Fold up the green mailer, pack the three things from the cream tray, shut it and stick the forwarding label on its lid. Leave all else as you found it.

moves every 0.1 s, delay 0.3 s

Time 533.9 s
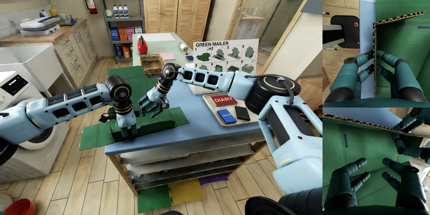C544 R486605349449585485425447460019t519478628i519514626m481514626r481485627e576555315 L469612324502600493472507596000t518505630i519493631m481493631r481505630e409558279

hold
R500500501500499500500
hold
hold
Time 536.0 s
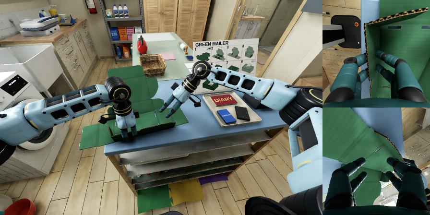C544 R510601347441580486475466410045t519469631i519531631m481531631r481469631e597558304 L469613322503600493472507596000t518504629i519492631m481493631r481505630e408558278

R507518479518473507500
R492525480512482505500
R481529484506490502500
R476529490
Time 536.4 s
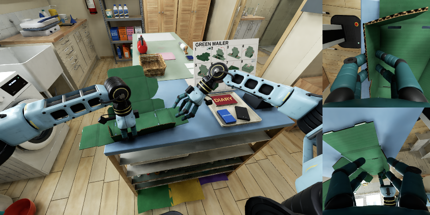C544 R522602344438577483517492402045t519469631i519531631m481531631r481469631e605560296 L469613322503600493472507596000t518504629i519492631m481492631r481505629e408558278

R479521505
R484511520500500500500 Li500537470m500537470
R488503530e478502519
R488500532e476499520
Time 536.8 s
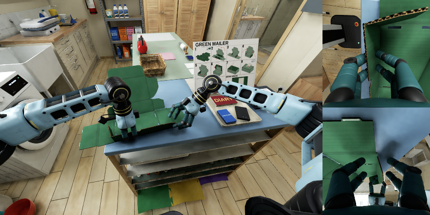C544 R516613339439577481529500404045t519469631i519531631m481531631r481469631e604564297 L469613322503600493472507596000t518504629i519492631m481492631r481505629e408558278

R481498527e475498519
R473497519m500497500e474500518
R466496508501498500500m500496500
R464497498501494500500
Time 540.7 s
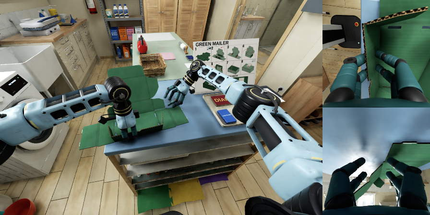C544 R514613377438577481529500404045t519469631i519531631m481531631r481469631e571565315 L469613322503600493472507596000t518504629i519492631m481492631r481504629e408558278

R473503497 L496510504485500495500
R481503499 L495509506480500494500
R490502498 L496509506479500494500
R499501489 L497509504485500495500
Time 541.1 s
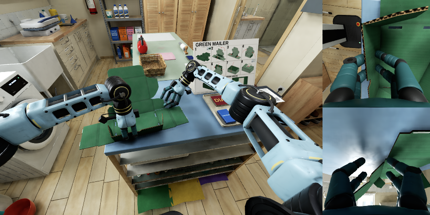C544 R507614377439577481529500404045t519469631i519531631m481531631r481469631e568566316 L469613323504599488472512595000t518503628i519491631m481491631r481504629e409558279

R504500477 L498509501492500497500
R507500468e548498488
R510499464i500504501e546499486
R507498465i500505501e538498486
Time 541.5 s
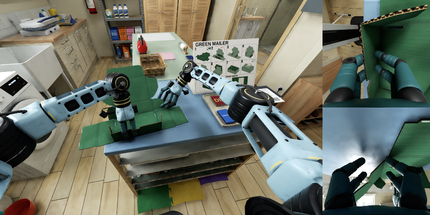C544 R505614374439577481529500404043t519469631i519528630m481531631r481469631e571566315 L469613324511594467474535590000t518503628i519491631m481491631r481503628e416561282

R500497465499500501500
R491497469499501501500r500502500
R482497473499503500500i500500499r500503500
R473498480499506500500i500499500
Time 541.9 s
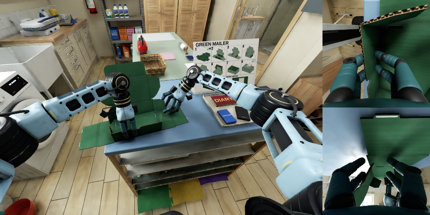C544 R507614362438577482528501404046t519469631i519532631m481531631r481467631e586565310 L469613324511594466474535590000t518503628i519491631m481491631r481503628e416561282

R468499486499509500500r500504500
R465500493500512500500i500499500
R464500499500515500500
R464501502500517500500
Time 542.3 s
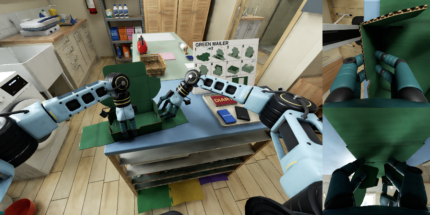C544 R500613355437577486522500402046t519469631i519532631m481531631r481468631e588565309 L468613324511594467474535590000t518503628i519491631m481491631r481503628e416561282

R465501503500517500500
R475501502500512501500r500499501
R489497501
R504483500r500498500
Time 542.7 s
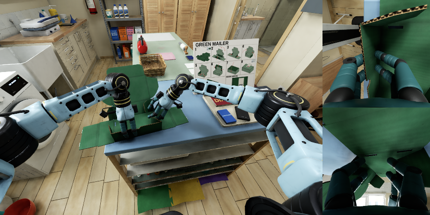C544 R488613355436577498503500400046t519469631i519531631m481531631r481471631e584564311 L469613324511594467474535590000t518503628i519491631m481491631r481503628e416561282

R515467500
R521458500500502498500
R521459500498506496500
R515470501493517491500e504475498
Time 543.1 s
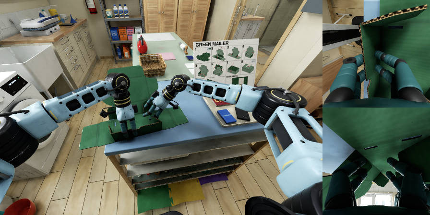C544 R487609355435576501498500400045t519469631i519531631m481531631r481470631e585562311 L469613324511594467474535590000t518503628i519491631m481491631r481503628e416561282

R508483503489527486500e494473502
R503492503487535482500
R501496504486537481500
R501495504486538481500
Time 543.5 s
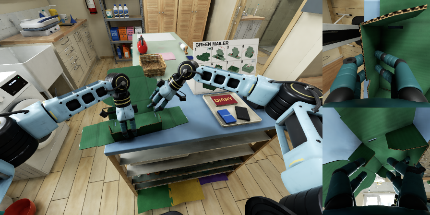C544 R493597356443582507481494402045t519469631i519531631m481531631r481469631e588554309 L469613324511594467474535590000t518503628i519491631m481491631r481503628e416561282

R501496505486538480500
R501496505486539480500
R501496505486539480500
R501496505486539480500
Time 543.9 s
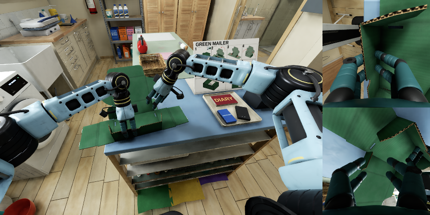C544 R495596357463592512443488419045t519469631i519531631m481531631r481469631e582547312 L469612324511594467474535590000t518503628i519491631m481491631r481503628e416561282

R501497505487536481500
R500498503491525487500
R499499501495513493500
hold
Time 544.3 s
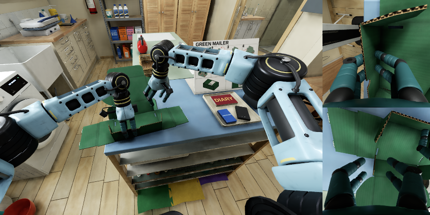C544 R496595359494600504408496460045t519469631i519531631m481531631r481469631e563541315 L469612324511594467474535590000t518503628i519491631m481491631r481503628e416561282

hold
hold
hold
hold
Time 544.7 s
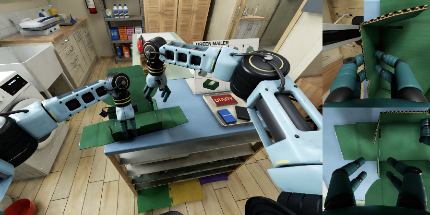C544 R497594359500600500404500471045t519469631i519531631m481531631r481469631e558540315 L469612324511594467474535590000t518503628i519491631m481491631r481503628e416561282

R500500500
R500501500
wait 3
R499511498 L498508498
R499523496500499500500 L498507499499500500500
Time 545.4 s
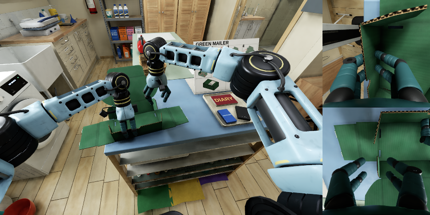C544 R497594360500600500404500471045t519469631i519531631m481531631r481469631e559540315 L469612324511594467474535590000t518503628i519491631m481491631r481503628e416561282

R499531496 L498507500496500499500
R500530498 L498507501493500498500
R499520499
R500510500 L498507499496500499500
hold
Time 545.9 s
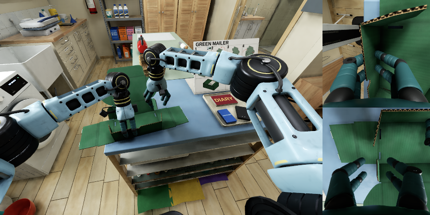C544 R497601359500600500404500470045t519469631i519531631m481531631r481469631e559543315 L469612324511593465474536590000t518503628i519491631m481491631r481503628e416561282

hold
R499500499
hold
hold
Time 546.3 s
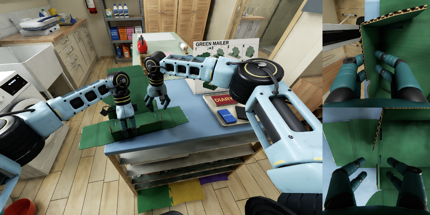C544 R497606359500600500405500470045t519469631i519531631m481531631r481469631e560545316 L469612325513591460475542587000t518503628i519491631m481491631r481503628e419561283

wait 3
Rm500490501r500509501
Rm500484497r500516497
R499500499m500484497r500516497
Rm500484496r500516496
Rm500485494r500515494
Rm500485494r500515494
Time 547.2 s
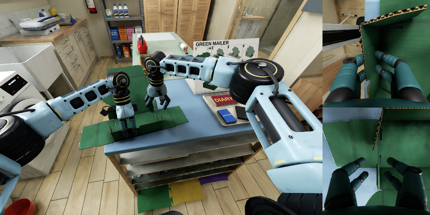C544 R497606358500600500404500470045t519469631i519531631m481524631r481476631e560545316 L469612325513591460475542587000t518503628i519491631m481491631r481503628e419561283

Rm500486493r500514493
Rm500486492r500514492
R499499499
hold
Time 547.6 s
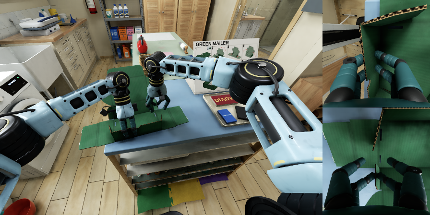C544 R497606358500600500405500470045t519469631i519531631m481508626r481492626e560545316 L469612325513591460475542587000t518503628i519491631m481491631r481503628e419561283

hold
hold
hold
R500499500
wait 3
R501501493501501500500
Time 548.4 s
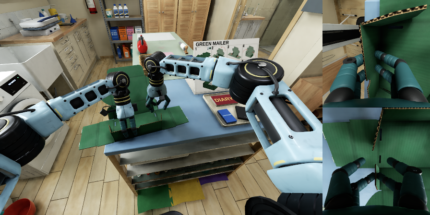C544 R497606358500600500405500470045t519469631i519531631m481507626r481493626e560545316 L469612324513591460475542587000t518503628i519491631m481491631r481503628e419561283

R502503488
R503505483
R503507483
R502509483
R502511485
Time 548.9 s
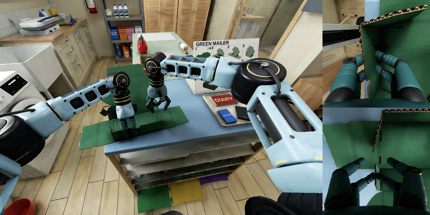C544 R497606357500600501404500471045t519469631i519531631m481507626r481493626e562545315 L469612324513591460475542587000t518503628i519491631m481491631r481503628e419561283

R502512486
R501512487e504501500
R501509491
hold
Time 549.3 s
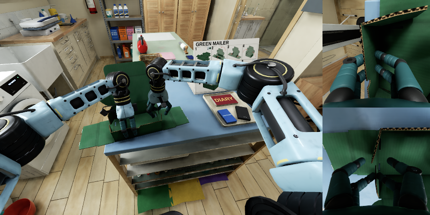C544 R498609351500600501404500471045t519469631i519531631m481507626r481493626e565545315 L469612324513591460475542587000t518503628i519491631m481491631r481503628e419561283

hold
hold
Rt500508500i500492500
Rt500516501i500491501
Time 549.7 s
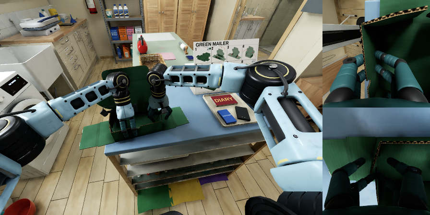C544 R499613348500600501404500471045t519469631i519531631m481507626r481493626e567546315 L469613324513591460475542587000t518503628i519491631m481491631r481503628e419562283

Rt500520497i500484496
Rt500521496i500484496
Rt500521493i500485495
Rt500516495i500485494
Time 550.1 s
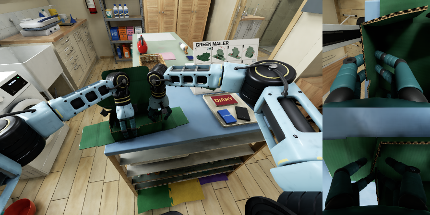C544 R499613348500600501404500471028t519480632i519524631m481507626r481493626e567546315 L469613324513591460475542587000t518503628i519491631m481491631r481503628e419562283

Rt500515493i500486493
Rt500519489
hold
hold
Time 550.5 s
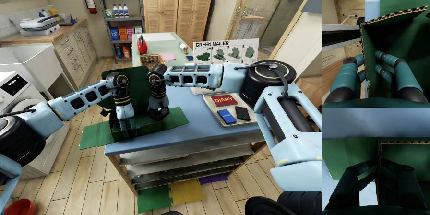C544 R499613348500600501404500471000t519498628i519512628m481507626r481493626e567546315 L469613324513591460475542587000t518503628i519491631m481491631r481503628e419562283

Rt500507495
Rt500509492i500483492
R499500499t500501500i500492498m500497500r500503500
R499501499t500511494i500479491m500484492r500517492
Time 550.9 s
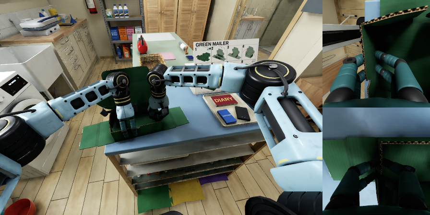C544 R499613348500600501404500471000t519502627i519515628m481507626r481493626e567546315 L469613324513591460475542587000t518503628i519491631m481491631r481503628e419562283

R499502499t500519488i500469482m500473483r500527483
Rt500520486r500528482
R499502499r500527482
hold
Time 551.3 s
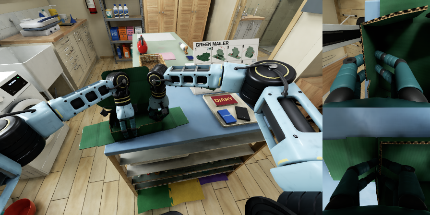C544 R499613348500600501404500471000t518499628i519513628m481507626r481493627e567546315 L469613324513591460475542587000t518503628i519491631m481491631r481503628e419562283

Rt500519487m500473482
hold
hold
L499500500500500500500
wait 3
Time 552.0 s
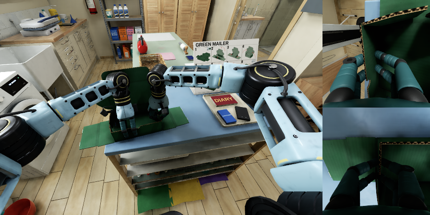C544 R499613348500600501404500471000t518500627i519512628m481506627r481494627e567546315 L469613325513591460475542587000t518503628i519491631m481491631r481503628e419562283

L499500499500500500500
hold
Ri500471483r500527481
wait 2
Lt500479486i500538470m500538470
Lt500480486i500537470r500469475
Rt500518487i500472483m500474482 Lt500479486i500537471m500537471
Rt501519487m500473481 Lt500483489i500531478m500532478r500474481
R499502499501500497500 L499503499t500494497i500512494m500513494r500490494
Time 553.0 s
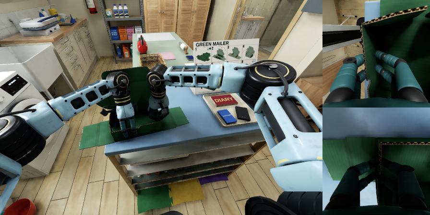C544 R499613348500600501404500471000t518500627i519513628m481506627r481494627e567546315 L469613324512591460476542587000t518503628i519491631m481491631r481503629e419561283

R499502499502500493500 L499506498500499500500t500502500i500498500m500498500r500502500
L499507498t500504500i500496500m500496500r500504500
R499502499501500495500 L499507498500500500500t500506501i500495500m500495500r500506501
Lt500519502i500485500m500485499r500519502
L500498499501501499500t500528502i500478500m500478499r500528502
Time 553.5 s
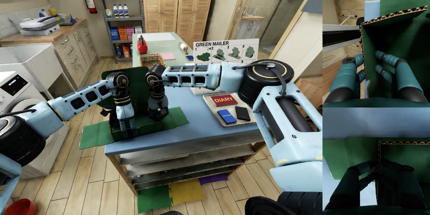C544 R499613348504600502404504471000t519500627i519513628m481506626r481494627e566545315 L468613324512591460475542587000t518504628i519488631m481489632r481504628e419562283

L500483499500500500500t500523502i500482500r500523502
L500465499500499500500t500512501m500489500
Re497502501 L499452499500498500500m500496500e500473501
L496450498500497499500r500502500e496467498
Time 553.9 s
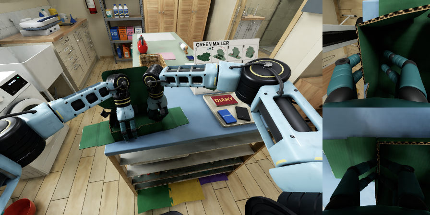C544 R499613348507600502404507471000t519500627i519512628m481506626r481494627e564545315 L468613324513591460476542588044t518530631i519470632m481470631r481528631e419562282

R500502499500500500500t500519487i500472484r500528480 L476461496497488496500e478472489
L454476492494477491500e455488476
R500502499501500496500 L435487490492469487500
R499502499502500492500 L428492489491466485500
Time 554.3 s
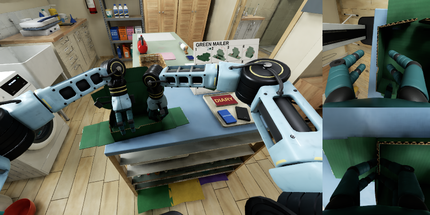C544 R499613348507600503404507471000t519500627i519512628m481506626r481494627e564545315 L468599324514591461473542587052t518534631i519466631m481466631r481533631e418555282

R499502499503500489500 L427498491491465485500
R499502499503500489500 L429506493491465485500
R500502499503500488500 L431515497491465485500
R500502499504500488500 L433522499491465486500
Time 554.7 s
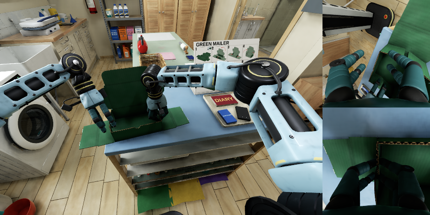C544 R499613348513599504405513471000t519500627i519512628m481506626r481494627e561544315 L445593321545582464450556566052t518534631i519466631m481466631r481534631e396553268

R500502499504500488500 L434525500491465486500
R500502499504500489500t500520486i500473486r500529479 L435527499491465486500
R501502499503500492500 L442531498492466486500
L451537496492468487500
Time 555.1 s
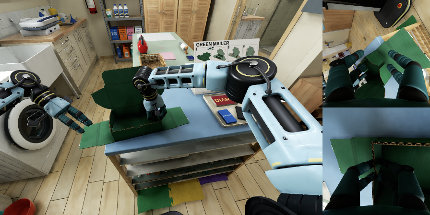C544 R499613348524597507407525472000t519499628i519512628m481506626r481493627e556543315 L424598321568570478440570539052t518534631i519466631m481466631r481534631e387558257

L461544493493469488500
R502502500500500499500 L470548491493470489500
Rt500521485i500474487m500474483r500530477 L484546493494476491500
L498541497496483494500
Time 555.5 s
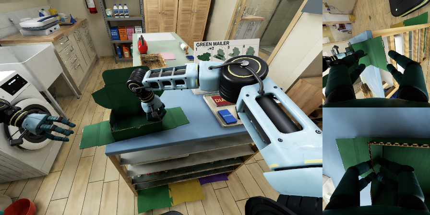C544 R499613348532594510410533473000t518499628i519512628m481506626r481493628e551543315 L405610321583556503444583507052t518534631i519466631m481466631r481534631e382565248

L512533502498491497500
L521529505
L526526507
L527524507
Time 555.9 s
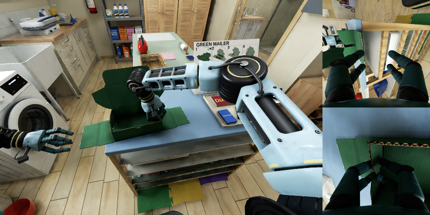C544 R499613348532594510410534473000t518499628i519512628m481505626r481493628e551543315 L399625320585547522454588487052t518534631i519466631m481466631r481534631e381573241

L520517505
hold
L504502500
hold
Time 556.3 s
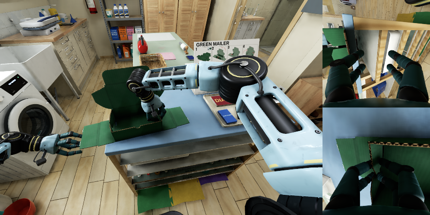C544 R499613348532594510410533473000t518499628i519512628m481505626r481493628e551543315 L407634322585547523455588486052t518534631i519466631m481466631r481534631e382577243

hold
hold
Ri500475488m500475483r500531476
L501498499
hold
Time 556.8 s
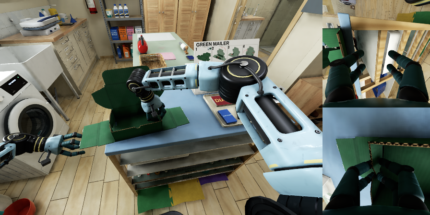C544 R499613348532594510410533473000t518499628i519512628m481505626r481493628e551543315 L409636323585547524455588486052t518534631i519466631m481466631r481534631e383578243

L502498498
hold
hold
L501499500
hold
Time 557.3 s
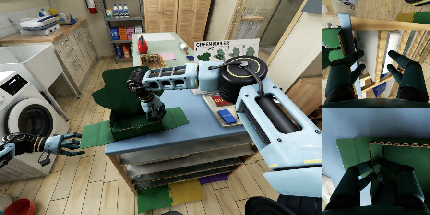C544 R499613348532594510410533473000t518499628i519512628m481506626r481493628e551543315 L409635322585547524455588486052t518534631i519466631m481466631r481534631e382578242

L502495500
L507483502501499500500
Rt500522484i500475489r500531475 L511471503
L513461504
L515459504
L518458505
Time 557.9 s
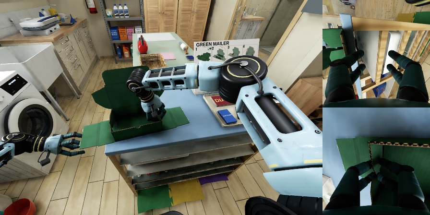C544 R499613348532594510410534472000t518499628i519512628m481506626r481493628e551543315 L410632323585547524455588486052t518534631i519466631m481466631r481534631e381576241

L521460505
L525462506500500501500
L529465507500500502500
Rt500522484i500477490m500475484r500531474 L532468509499500505500
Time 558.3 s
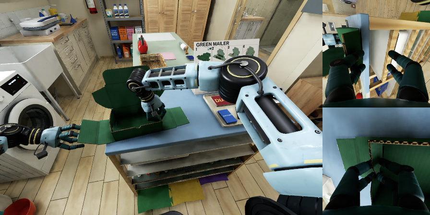C544 R499612348532594509410534472000t519499628i519512628m481506626r481493628e551543315 L414620324585547525455588487051t518534631i519466631m481466631r481534631e379572238

L535471510498501507500i500498500
L539476511497500509500i500497500m500498500
L542481511497500511500i500496500
L543487511497500511500i500498500m500499500e507486523
